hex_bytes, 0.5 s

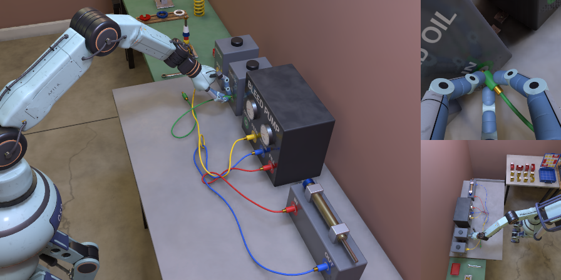R 64 1017 1268, 68 74 4, -65 62 -43, 13, tips 0 -17 147, 14 4 146, -12 3 146. Base. Camera 1931, 1 70 72, 100 -1 0

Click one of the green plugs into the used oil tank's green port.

8137F380D827578A3DFFF8007EE7F4800800800800800800800800800
